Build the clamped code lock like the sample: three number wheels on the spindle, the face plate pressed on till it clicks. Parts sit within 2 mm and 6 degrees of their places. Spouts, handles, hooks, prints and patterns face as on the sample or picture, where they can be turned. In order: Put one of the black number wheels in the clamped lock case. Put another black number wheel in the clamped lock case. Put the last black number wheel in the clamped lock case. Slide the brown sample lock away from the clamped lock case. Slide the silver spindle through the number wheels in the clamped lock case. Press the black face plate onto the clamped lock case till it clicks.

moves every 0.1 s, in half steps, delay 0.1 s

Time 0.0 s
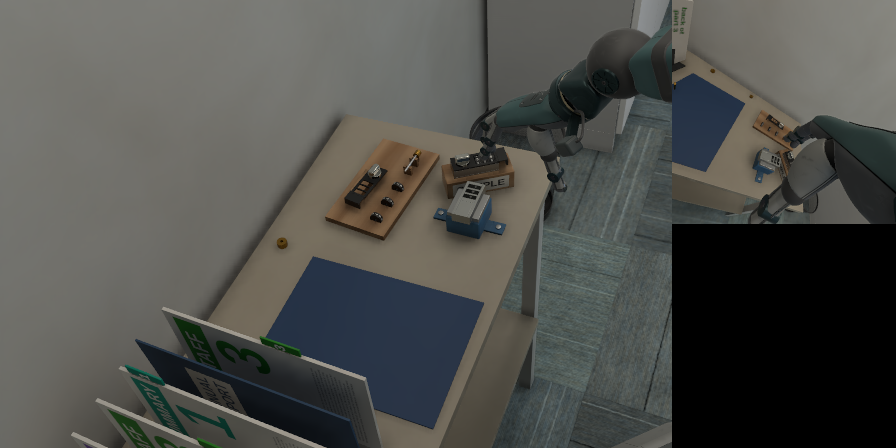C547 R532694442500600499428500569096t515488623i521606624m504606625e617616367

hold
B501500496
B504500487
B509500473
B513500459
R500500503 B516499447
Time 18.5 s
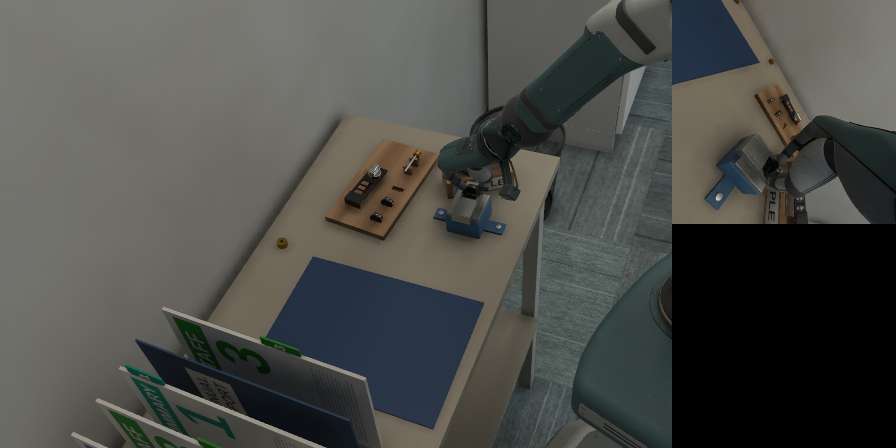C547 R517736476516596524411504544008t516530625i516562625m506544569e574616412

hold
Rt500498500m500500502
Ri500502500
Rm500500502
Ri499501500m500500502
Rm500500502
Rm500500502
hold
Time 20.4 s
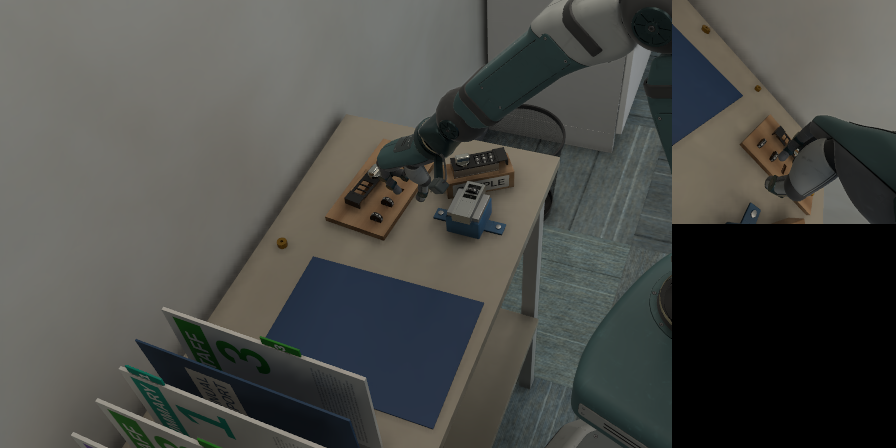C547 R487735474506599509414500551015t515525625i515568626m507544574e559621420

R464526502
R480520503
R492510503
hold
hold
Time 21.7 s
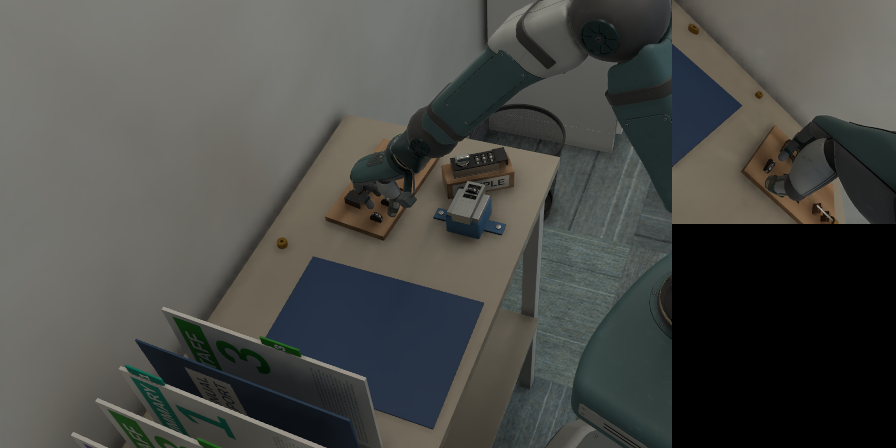C547 R479743475503600507414500552014t516526625i515567626m507544574e552625424

R488524507
R494520502t499505500i500494500
R499512498
R500506500t500505500i501494500
Rt500505500i501494500
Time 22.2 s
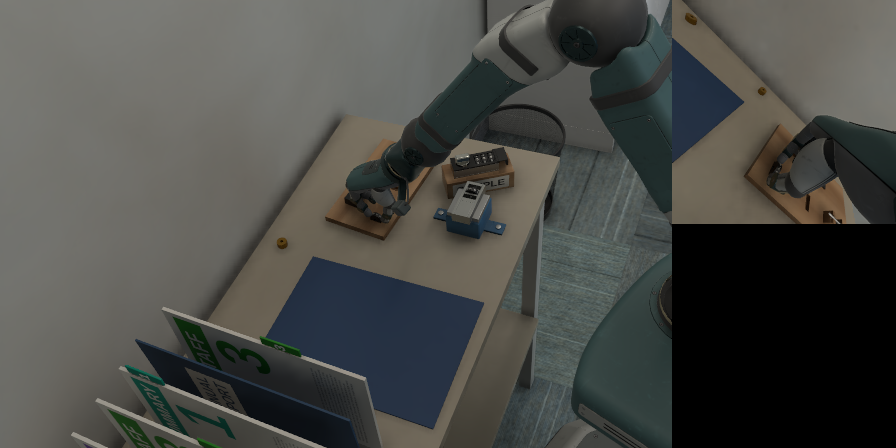C547 R477748476503600506414499552008t515530625i515562626m507544574e547628427

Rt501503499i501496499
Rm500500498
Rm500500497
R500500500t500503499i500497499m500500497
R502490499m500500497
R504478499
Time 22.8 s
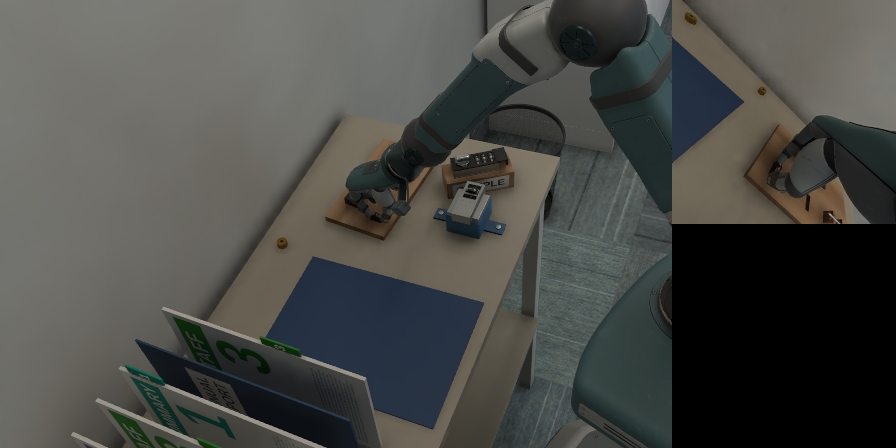C547 R477747476503600507414499552007t515531624i516561626m507544571e548628427

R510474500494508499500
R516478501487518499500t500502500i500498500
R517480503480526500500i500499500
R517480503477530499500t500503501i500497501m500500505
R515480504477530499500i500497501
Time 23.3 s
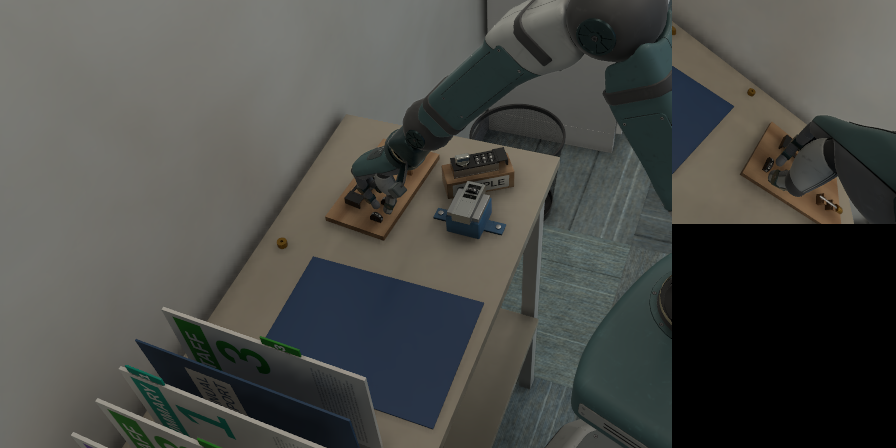C547 R480742476504600495423506563002t515534624i516558625m507544569e552625425

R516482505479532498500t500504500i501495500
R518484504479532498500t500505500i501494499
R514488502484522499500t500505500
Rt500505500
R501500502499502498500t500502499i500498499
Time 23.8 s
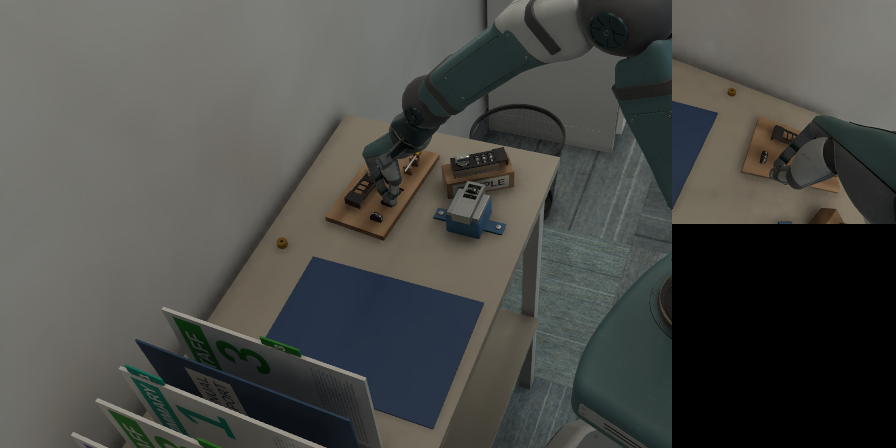C547 R484737476501597478440518578000t515540625i517552626m507544574e555624424

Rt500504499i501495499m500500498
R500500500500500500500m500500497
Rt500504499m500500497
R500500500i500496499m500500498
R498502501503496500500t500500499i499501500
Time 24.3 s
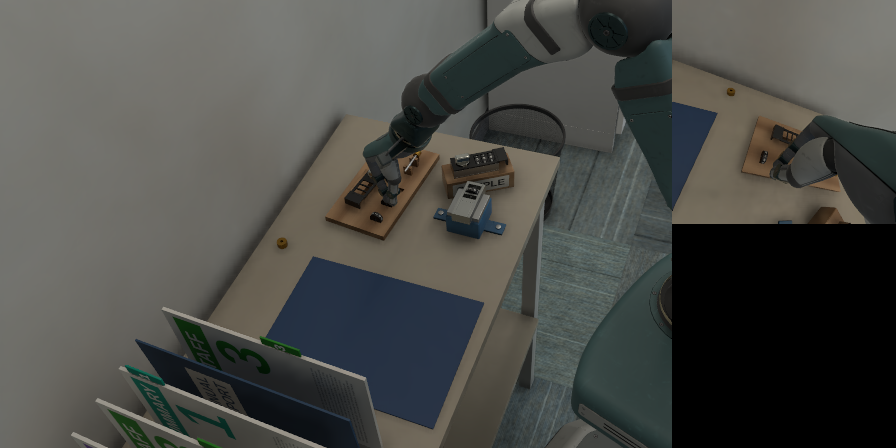C547 R483737476501597477441519578000t515540625i517551626m507544571e555624424

R497504500506490501500t500492500i499511501m500499502
R495506496510484500500t500487499i498517500m500499503
R491506494513480501500t500488500i498519501
R491508494516476501500i499512499
R491508494518476501500i500504499
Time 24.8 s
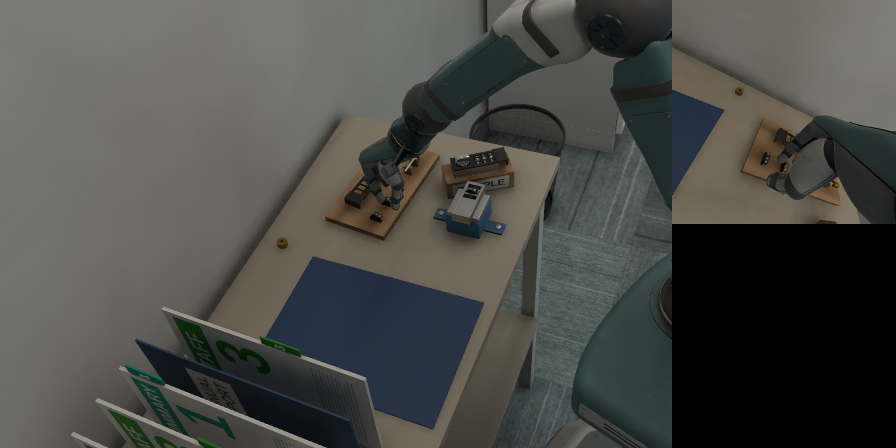C547 R482739476503599488429511570014t515527624i515568626m507543574e554624424

R491508494518476501500i500500499
R489508495517478500500
R491508494514480499500
R494508495513484501500
R495506496510488500500
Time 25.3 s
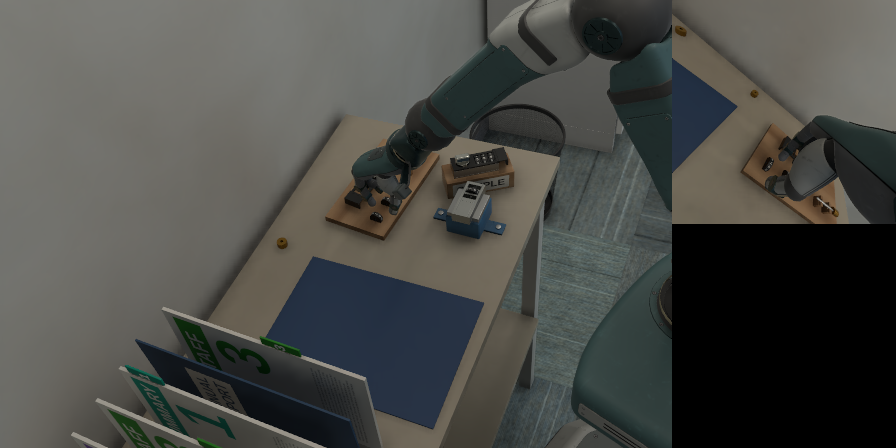C547 R480741475504600502417502556015t515525625i515568625m507543574e553625424

R496504498507492500500
hold
hold
R500500500500500500500
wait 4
R494510505t500501500i500499500
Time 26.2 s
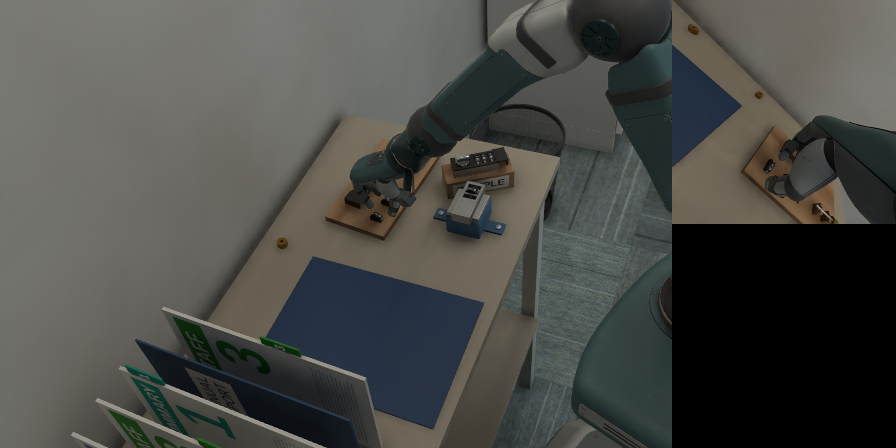C547 R479742475504600506415500552015t515525625i515568625m507543574e552625424

R484522509
R484528509
R492526506t500506500i500495500
R497516502
R500508500t500506500i500495500
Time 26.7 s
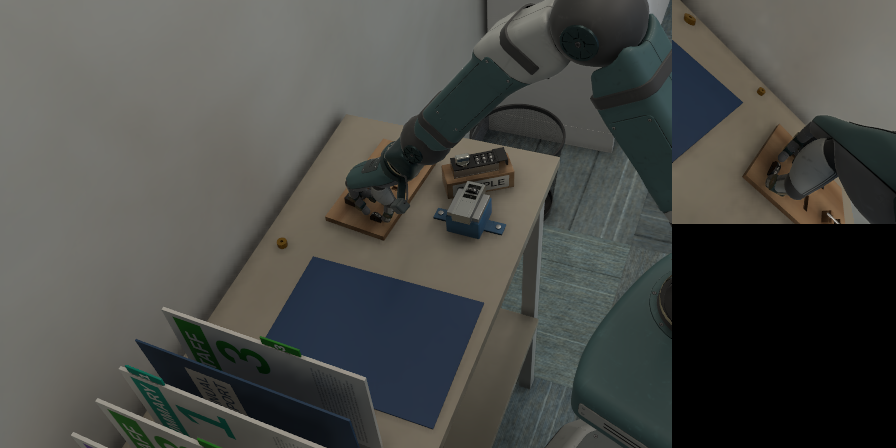C547 R477747476504600506415500552010t515529625i515565626m507543574e548628427

R500502500t500505500i501494500
Rt500502499i500498499
Rt500503499i500496499m500500499
Rm500500498
R502500499m500500497
R502490499
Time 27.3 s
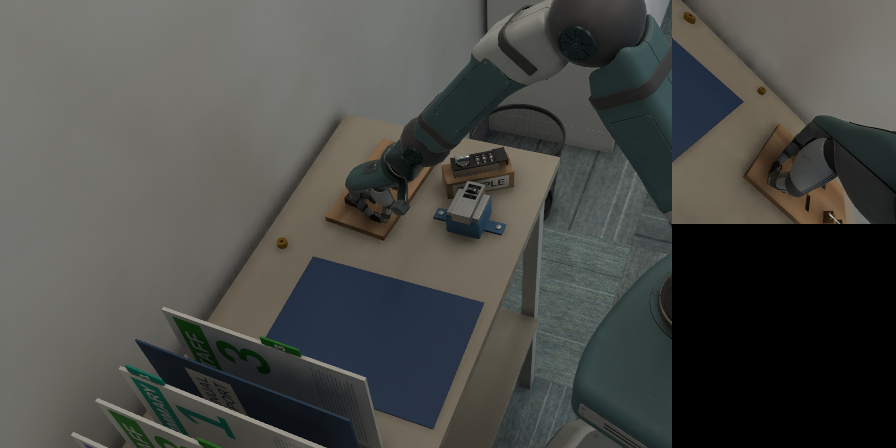C547 R476748476503600506415500552007t515531625i515562626m507543572e547628427

R503480500
R503484500m500500498
hold
hold
R507490500494508499500
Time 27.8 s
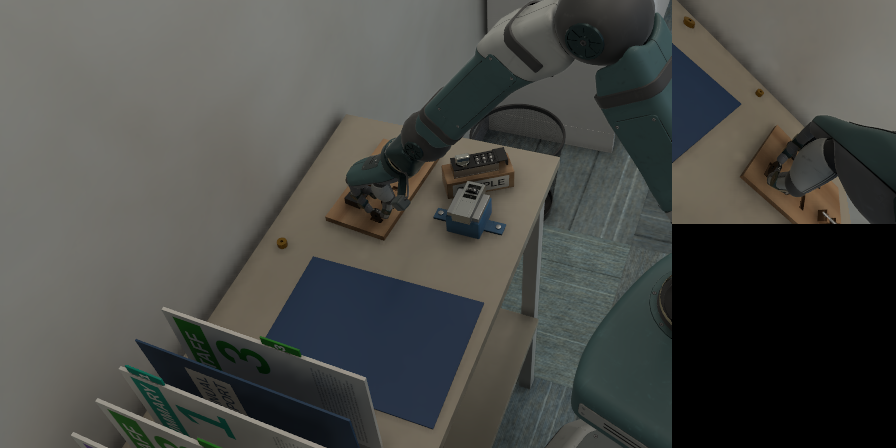C547 R477745476504600506415500552007t515531625i515562626m507543569e549627426

R516480501487516499500
R517478503483524500500
R517482503477530499500
R517482503477532499500
R518482504477532499500
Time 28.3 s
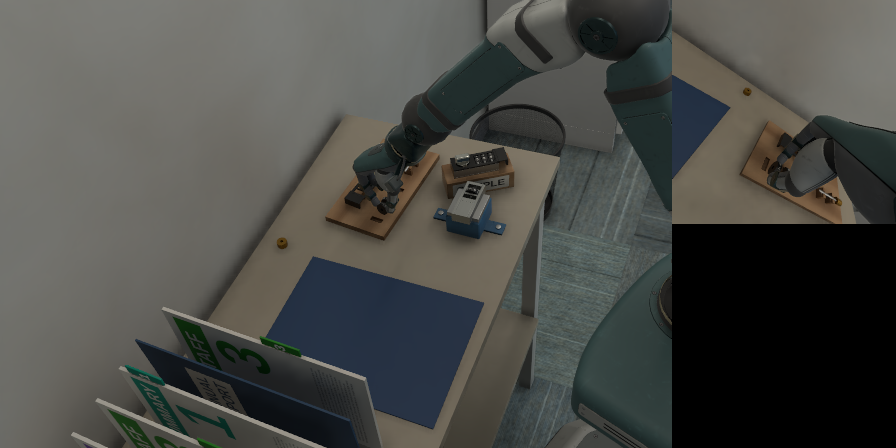C547 R480741476504600491426509567007t515531625i515562626m507543569e552625425

R518482504479532498500
R518484504479532498500
R520486503479534498500
R521488502480534497500
R521488502480534497500
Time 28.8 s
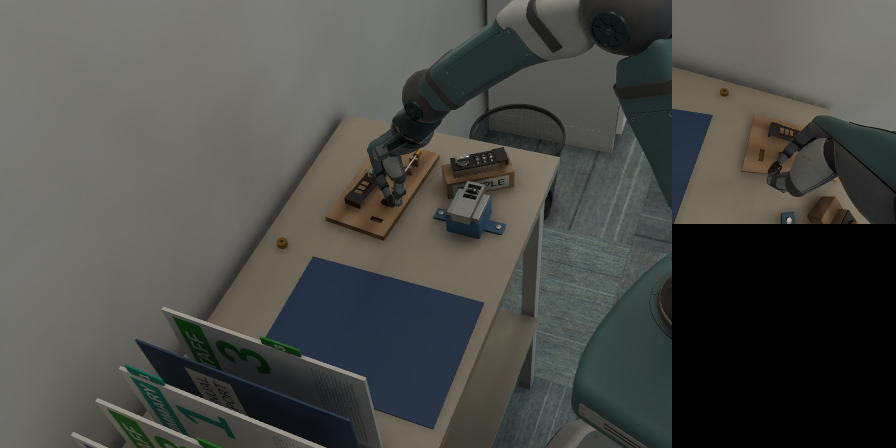C547 R485736476499596471450525583007t515531625i515562626m507543569e555624424

R522488503482534496500
R522490503482534496500
R523492501482534496500
R523492501484534495500
R523492501484536495500
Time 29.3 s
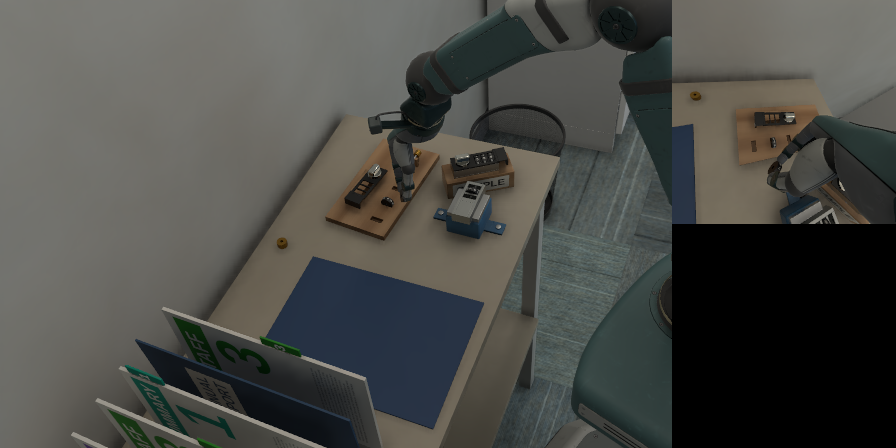C547 R491733476490590457479540589007t515531625i515562626m507543569e557623424

R523494501484536495500
R523494501485536493500
R523496501485536493500
R523496501487536492500
R523496501487534492500
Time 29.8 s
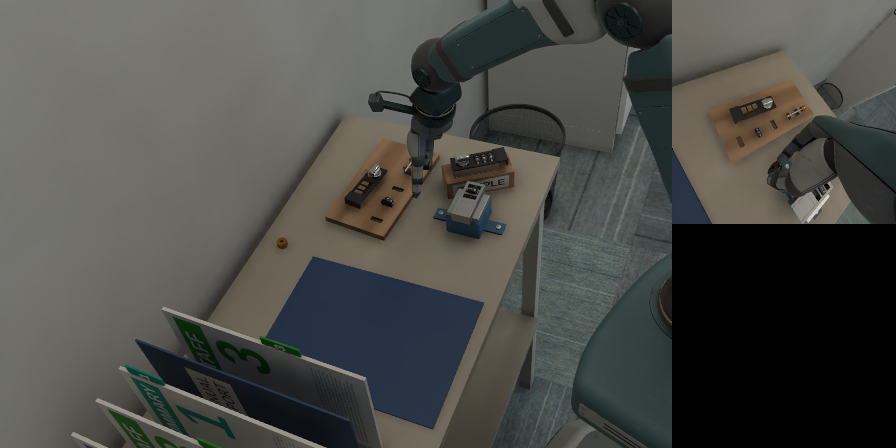C547 R497731475477583450515554583007t515531625i515562626m507543569e559623425

R523496498487534492500
R523498498487536489500
R522498499487536489500
R520498500487536489500
R520496497490536490500
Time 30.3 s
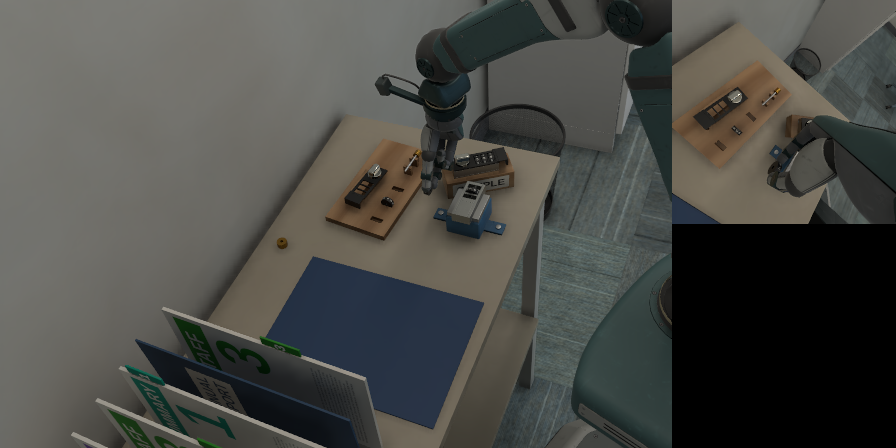C547 R502731475468580449542560568007t515531625i515562626m507543569e560623426

R520496497490536490500
R520498497491536487500
R519498499489534485500
R518498497491534487500
R518498497492534486500
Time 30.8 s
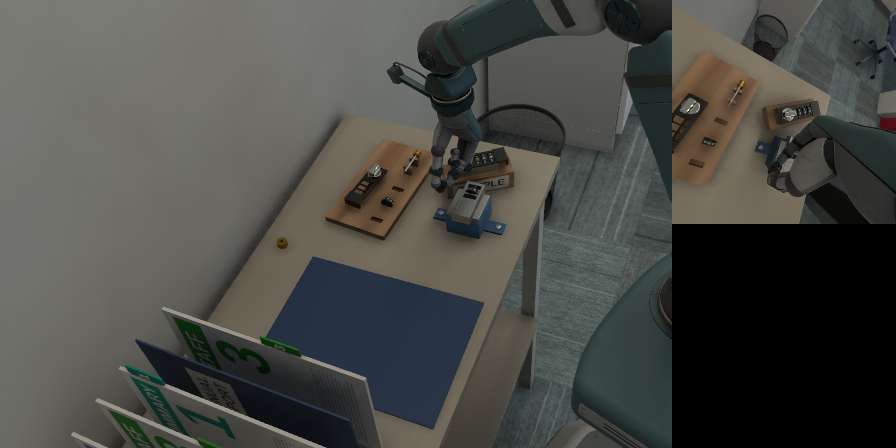C547 R507730475460579454568559544007t515531625i515562626m507543569e560623427

R519498496491536484500
R516500495493536483500
R516500495493534483500
R515500497494534482500
R516500498494534482500
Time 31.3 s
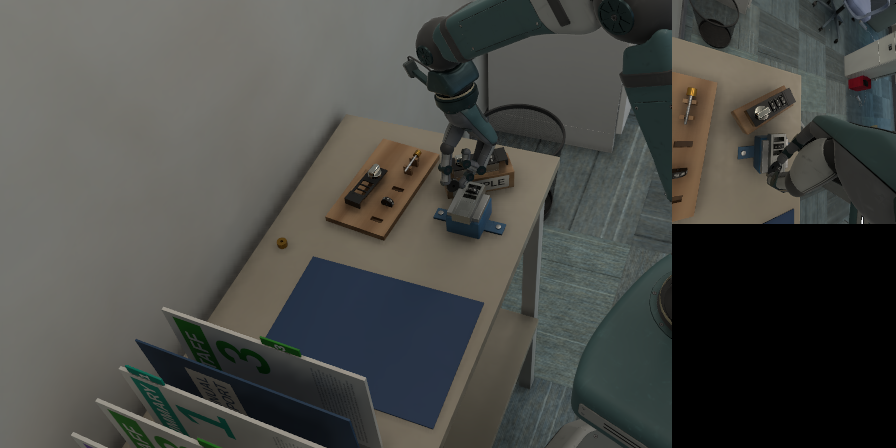C547 R512730474459583462586550515007t515531625i515562626m507543569e559624429

R515500497496532481500t501504499
R515500497496532481500
R513502498497532480500
R512504496496532478500
R508508497498532477500
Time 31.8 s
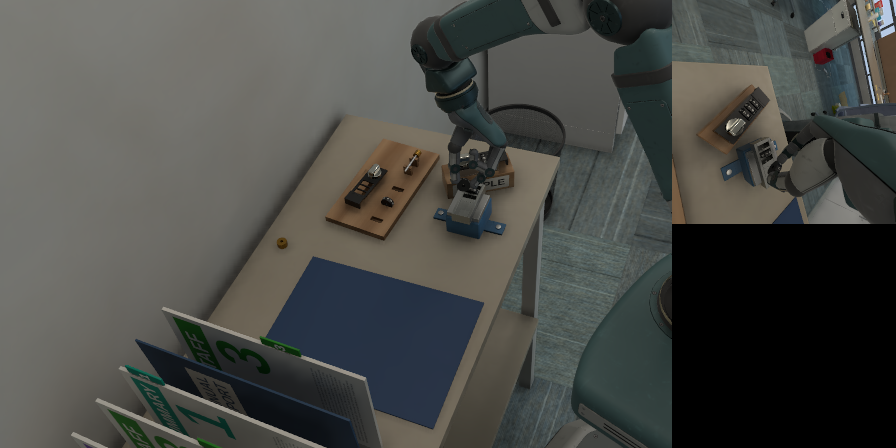C547 R516730474465589472593531482006t515531625i515562626m507543569e557626432

R503510498500530476500
R502510499498530474500
R499510498498528474500
R497510500499522478500
R497506500501516484500
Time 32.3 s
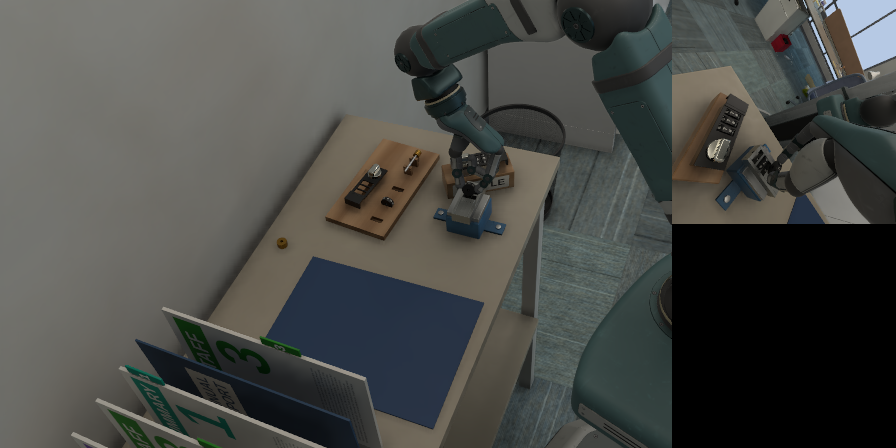C547 R517733474480596479590510458006t515531625i515562626m507543569e551632437

R500502500501510492500
hold
hold
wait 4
R500504500
R500508500
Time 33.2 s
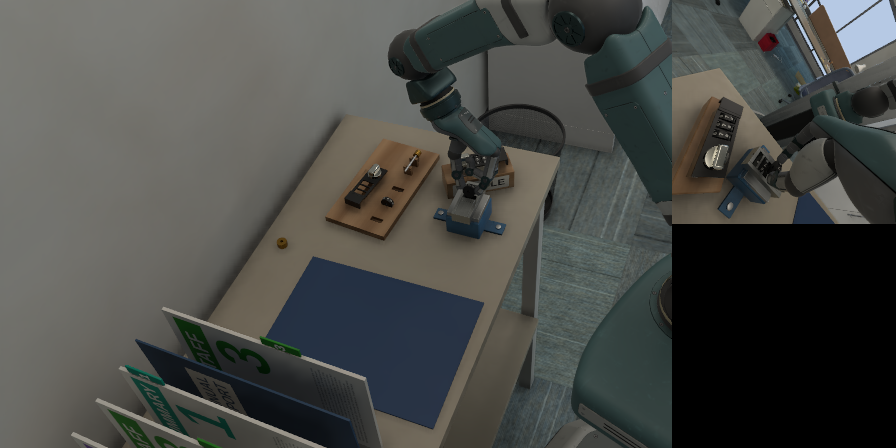C547 R517734474482596480589507454006t515531625i515562626m507543569e550632438

R500508500
R501504502
R502502503
R502502506500502500500
R502500506
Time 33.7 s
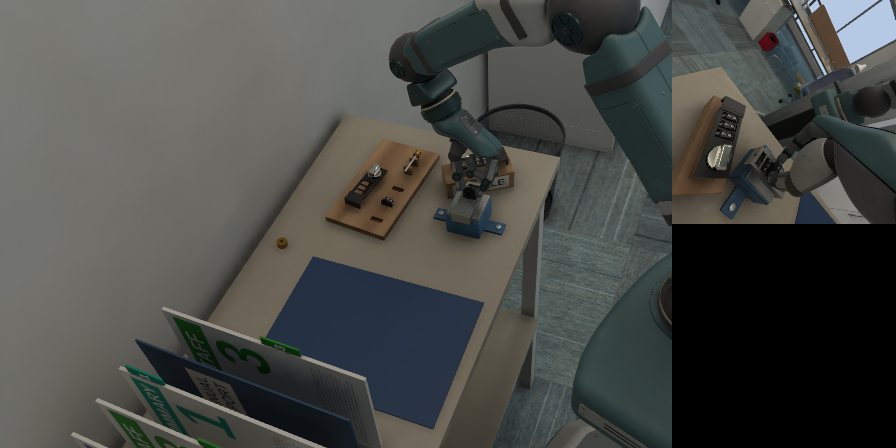C547 R517735474482596480588507454006t515531625i515562626m507543569e549633439

hold
R500500500
R499502498
hold
R499502498
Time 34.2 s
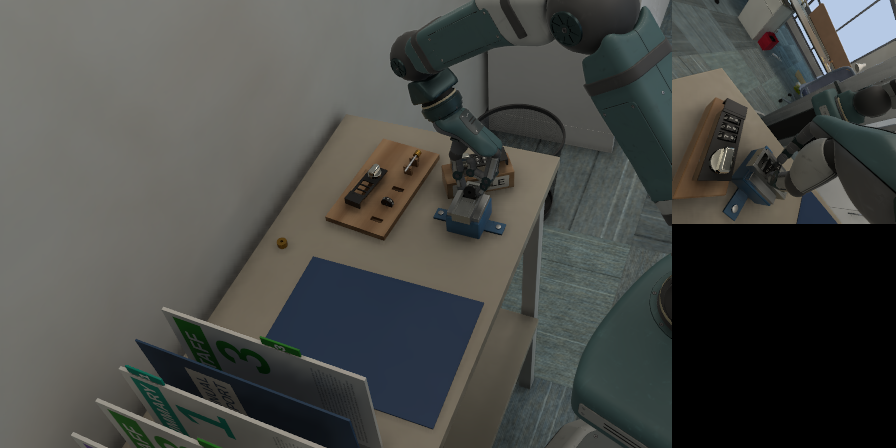C547 R517735475482596481588507453006t515531625i515562626m507543569e549633439

R498502497
R498502494500498500500
R498502494
hold
hold
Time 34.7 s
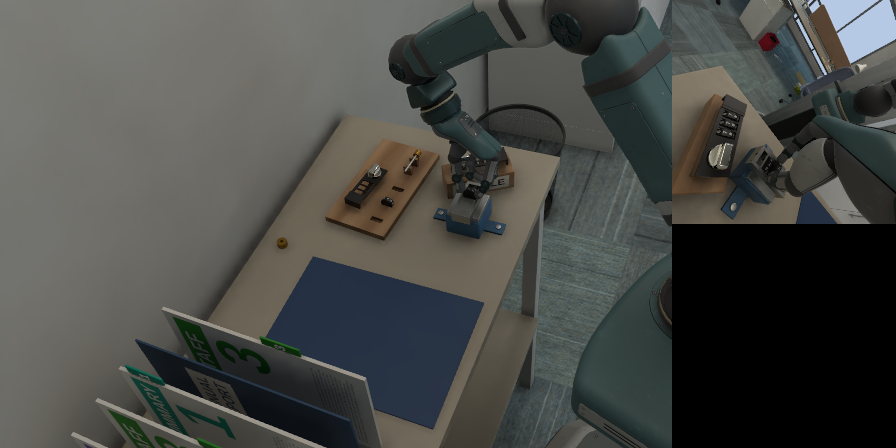C547 R517736473482597481589507454006t516531625i515562626m507543569e549633439

hold
hold
hold
Rt500502499
hold
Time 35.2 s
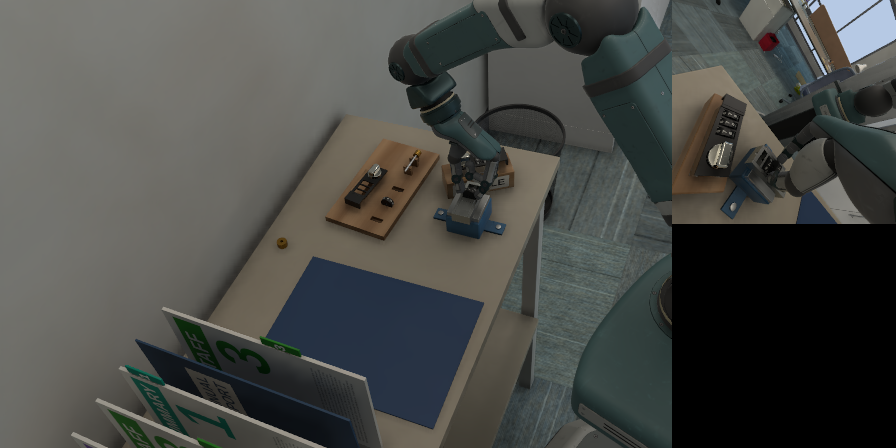C547 R517736474482597481589507454006t516531625i515562626m507543569e549633439

hold
Rt500504500i501496499
hold
R500502500
Rt500503499i500497499
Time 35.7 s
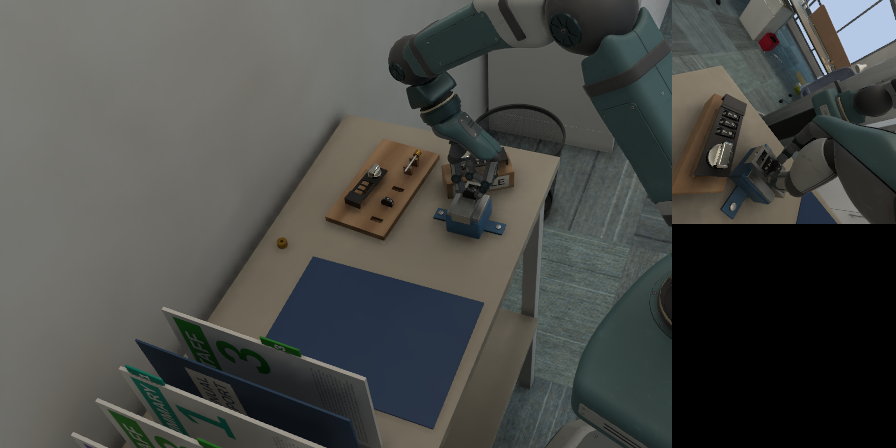C547 R517736474482597481589507454006t515531625i516562626m507543569e549633439

Rt500501500i500499500
Rt500499500i500501500
Rt500497500i500503500
Rt500495500i500505500
Rt500495500i499506500m500500502
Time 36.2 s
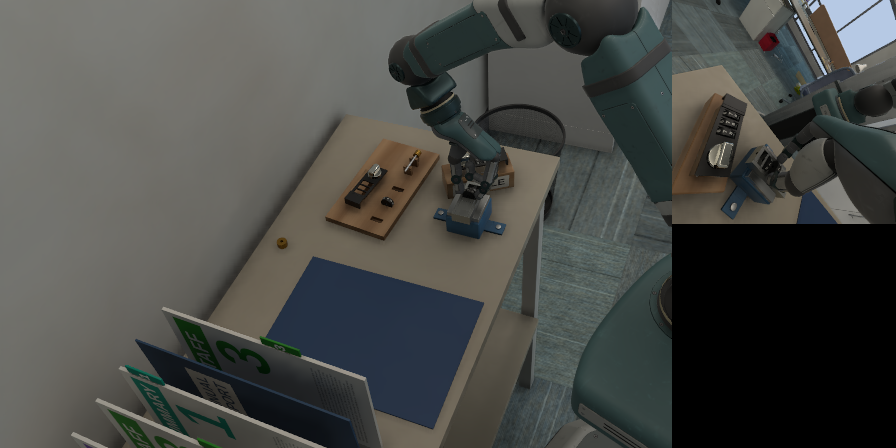C547 R517736474482597481589507454009t515530625i516563626m507543569e549633439

Ri500504500
Rt500499499m500499503
Rm499500502
Rm499500502
Rm500501502
Ri499499500
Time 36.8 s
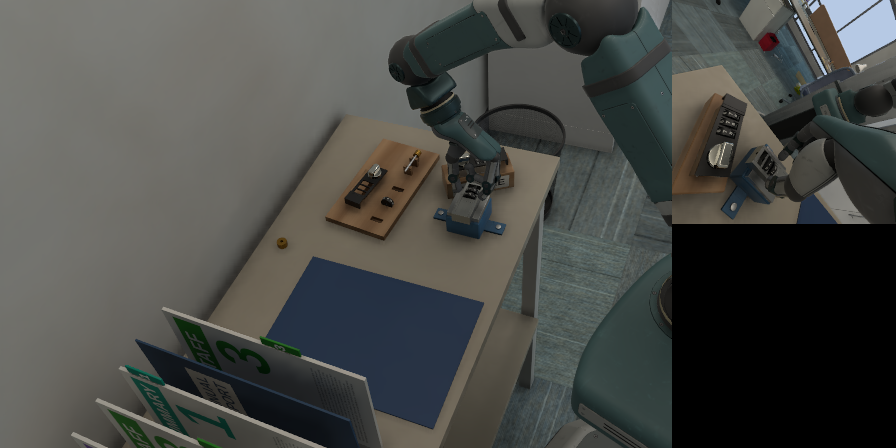C547 R517736474482597481589507454016t515525624i515568626m506543574e549633439

hold
hold
R494486502i500500499
R484474505502500499500
R456478515504500495500i500501500
R426488524504502492500
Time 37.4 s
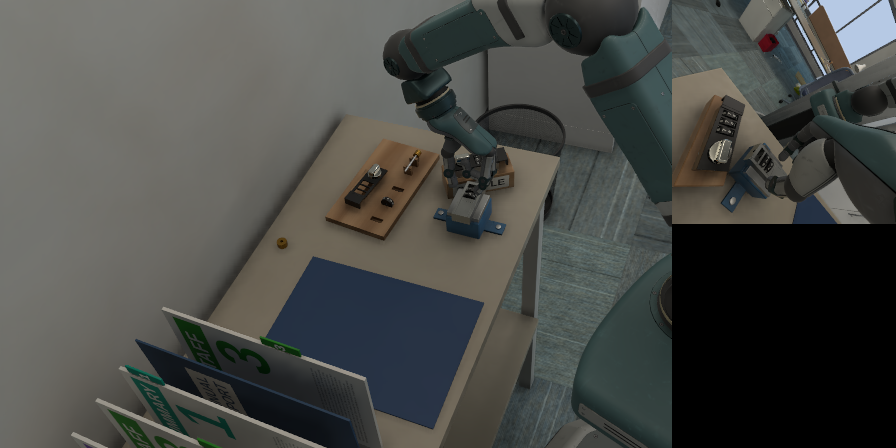C547 R514733474483597482589507454015t515525624i515568625m507544574e549633438

R406500531506502491500
R400504533507504490500
R402510535507506490500
R406516534509506491500
R422522529508506494500
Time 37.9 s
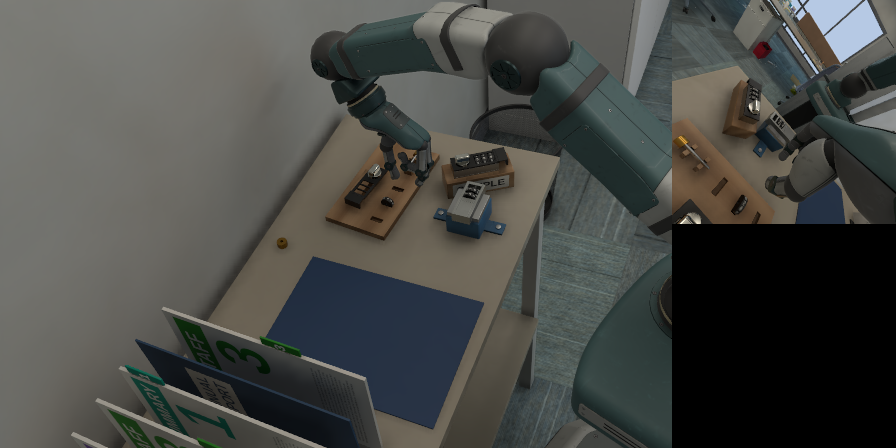C547 R487734483493599488587500451016t515525624i515569626m507544574e529655446

R442526522505504496500
R468528514503502498500
R489526505
R500514503
R501506502
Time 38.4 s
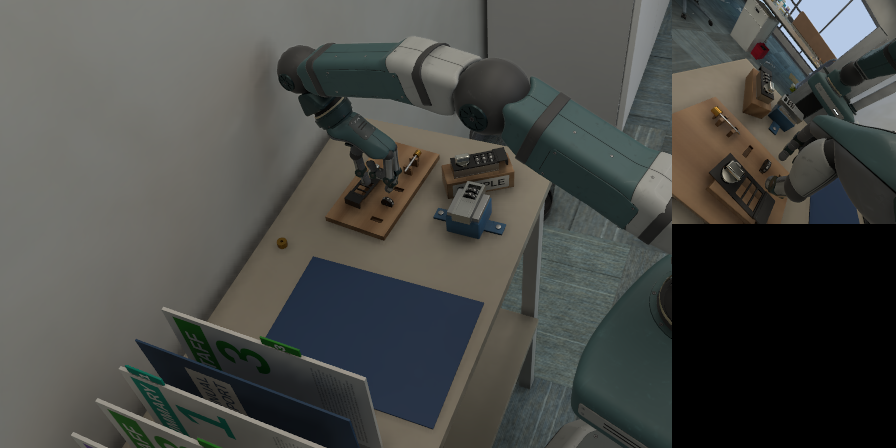C547 R479739486495599491586499449016t515525624i515569626m507544574e523668448

hold
hold
hold
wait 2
R505508496t500502500i500497500
R510516493t500503500i500496499m500500498
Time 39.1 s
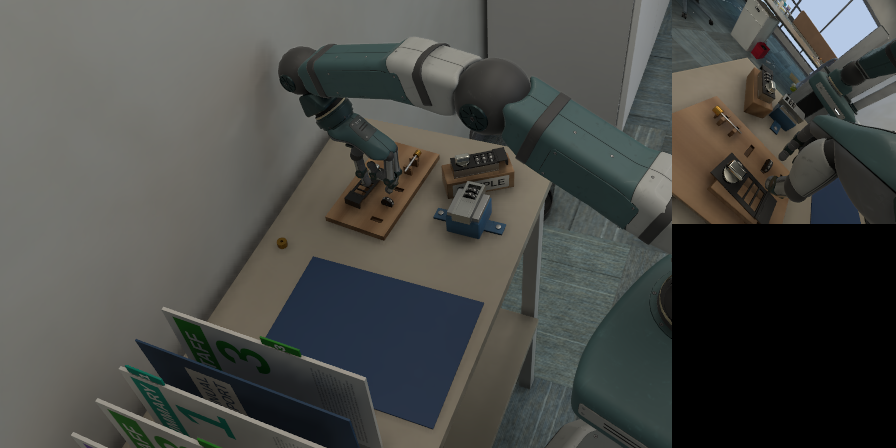C547 R479741486495599491586500449015t515526624i515568626m507544574e523668448

R514524492t500502500i500497499m499500500
R514528492t500500501i500501500
R510526493t500499500m500500501
R505520496t500504500i500497501
R502512499t500506500i500496500
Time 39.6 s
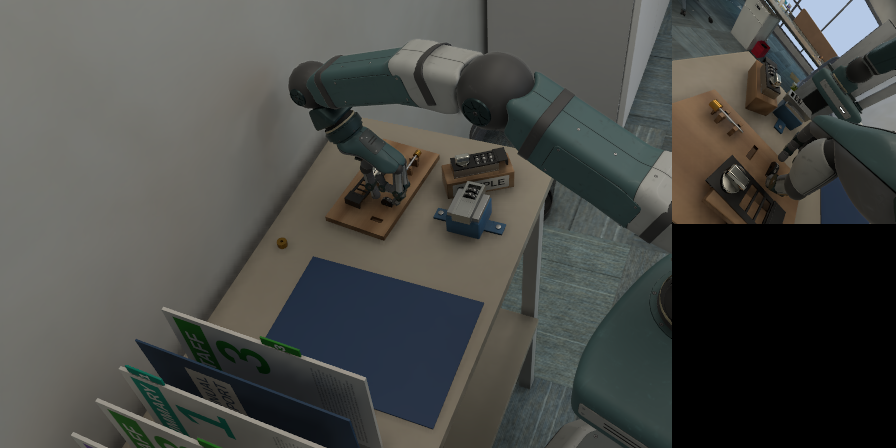C547 R482747485495599491586500449013t515528624i515567626m506544574e524666448

R500506500t500505500i500494500
Rt500505500i501494500
Rt500501500i500498500
Rt500503499i500497499m500500499
Rm500500497
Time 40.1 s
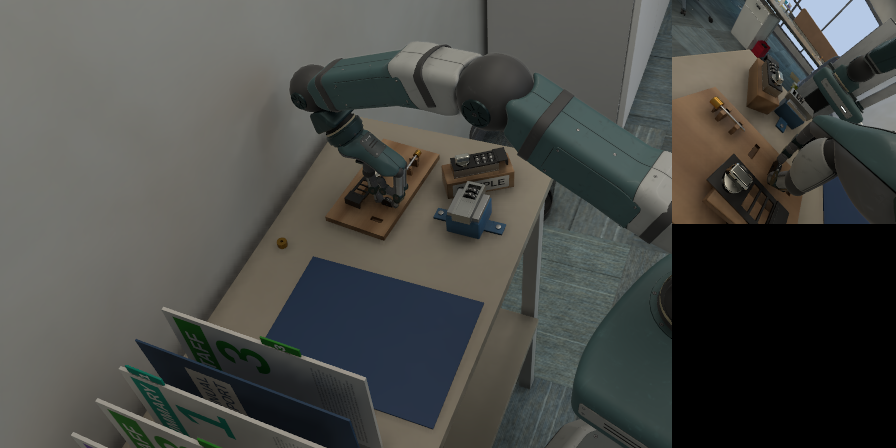C547 R482748484495599491586500449007t515531625i515563626m507544574e524666448

R501500502
R503490500m500500497
R504478499498498501500
R510474500498492507500t500504499i501496499m500500498
R514478499497488512500
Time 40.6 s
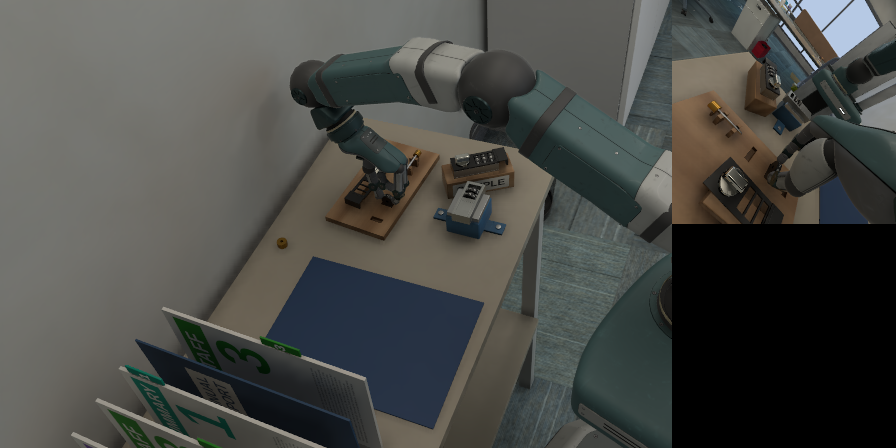C547 R483744484493599490587501451006t515532624i515562626m507544570e525663447

R512488499497490510500
hold
R500500500
hold
R502498499500498503500
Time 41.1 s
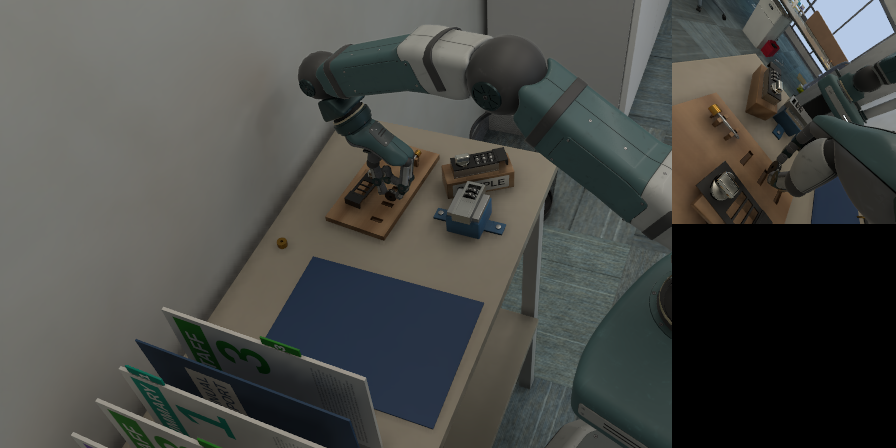C547 R484743484489599488589504455006t515532624i516562626m507544569e527659447

R506492501497488510500
R513486501494478519500
R517484500493472525500
R517484500494470526500
R514484499495470524500
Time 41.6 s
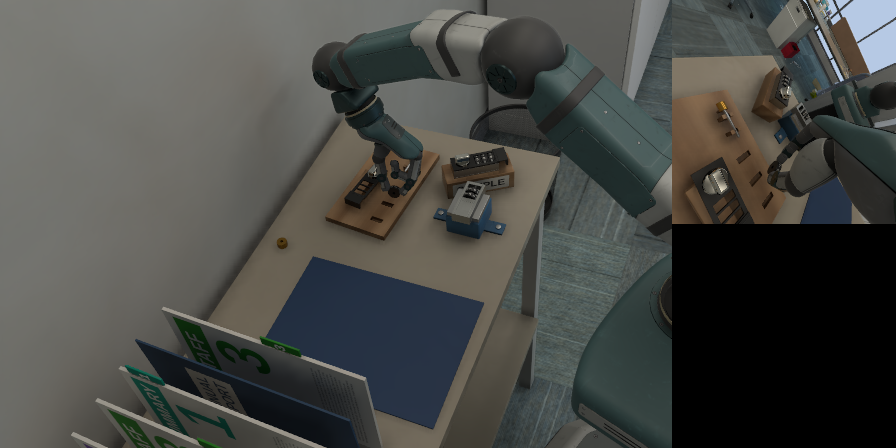C547 R487739484476595480594518472006t515532624i516562626m507544569e533649445

R514484499497470522500
R516486498498470524500
R517488500499468523500
R517488500498468521500
R516490498500468520500
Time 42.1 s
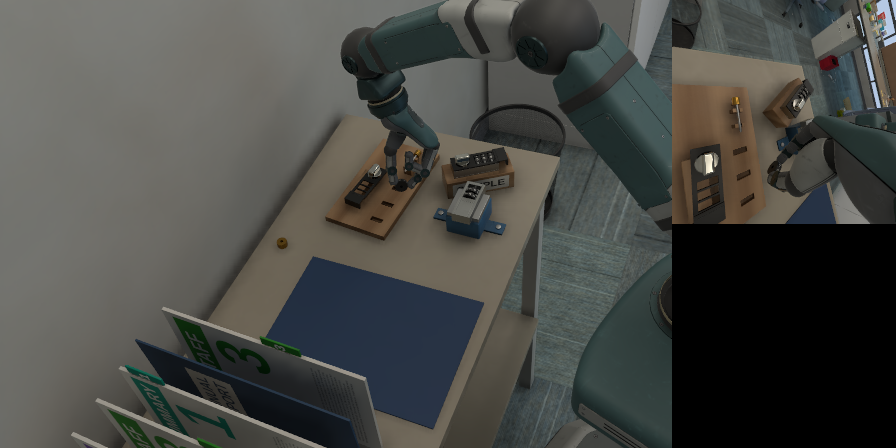C547 R490736484464588470593536496006t515532624i516562626m507544569e540641442

R516490498500466520500
R516490498501466519500
R516492498503466518500
R516492498503466518500
R517492500505466516500
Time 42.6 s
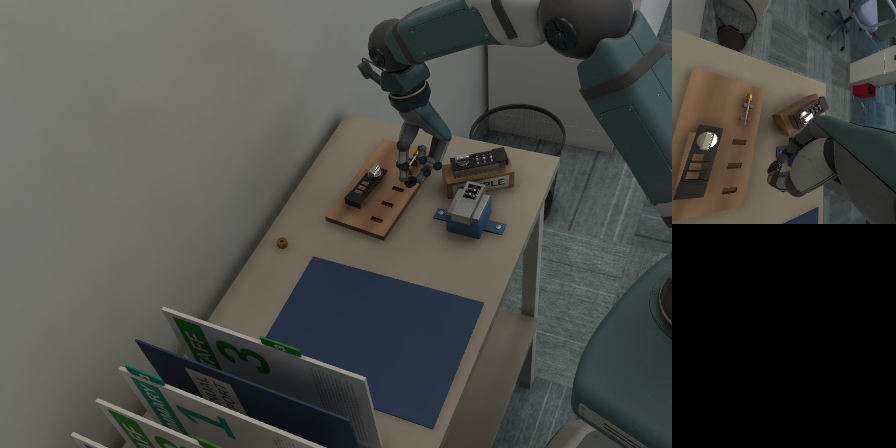C547 R495733483460581457580553528006t515532624i516562626m507544569e549633437

R517494500505466516500
R518494497506466515500
R515494497508466514500
R516494498508464514500t501504499i500496499
R516496498509464513500
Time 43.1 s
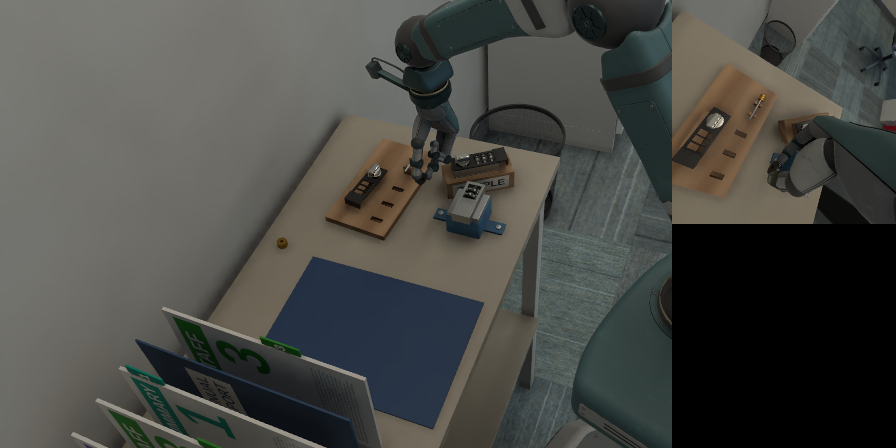C547 R499732482464579450561560552006t515532624i516562626m507544569e554628434

R515496497508464511500
R513496498510466510500
R514496499511466509500
R516496498511464509500
R515496497513464508500
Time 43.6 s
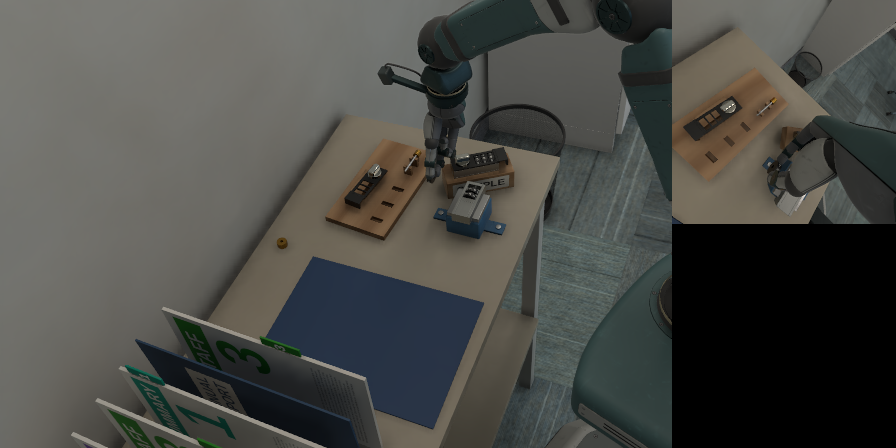C547 R504731482474581447530559575006t516532624i515562626m507544569e560624429

R513496498513464508500
R513494498514464505500
R515496497514464505500
R514496495515464504500
R514496495515464504500
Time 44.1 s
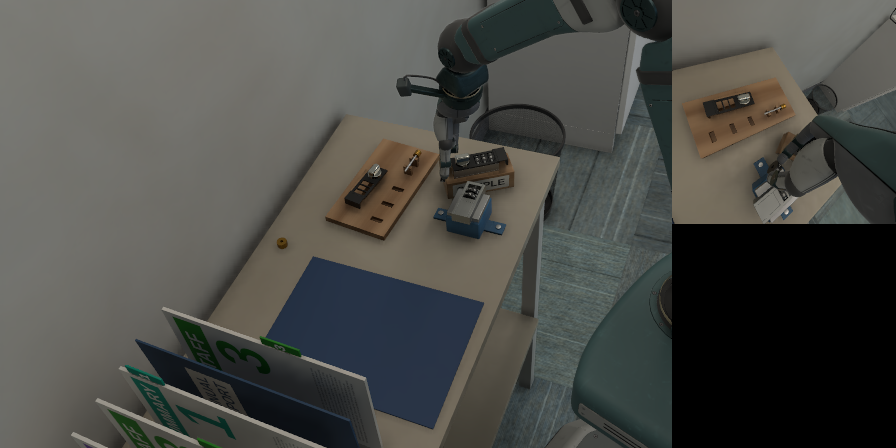C547 R508730481487586451499549587006t516532624i515562626m507544569e565621424

R513496498515466504500
R512498496516466501500
R514498495516466501500
R514500495517466500500
R514500495517466500500
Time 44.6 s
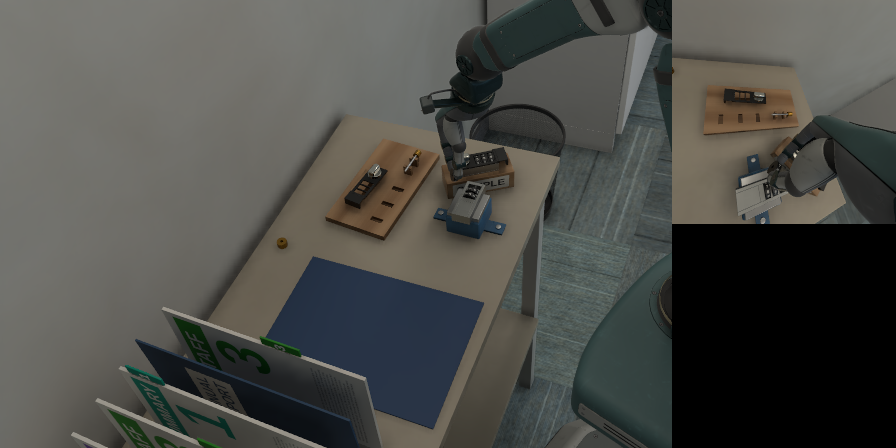C547 R512729480500593463470536588006t516532624i515562626m507544569e569618419

R511500495517466500500
R511500495519466499500
R512500493519466499500
R512500493519466496500
R511502495519466496500
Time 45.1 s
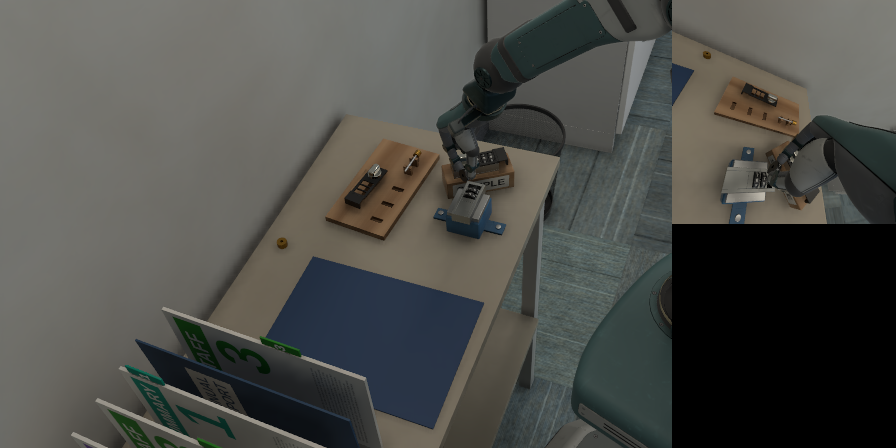C547 R516730479511598481443522579006t516532624i515562626m507544569e573617415

R511504495519468496500
R509506496521468495500
R505508494521468495500
R501510494521468495500
R501512494521468495500
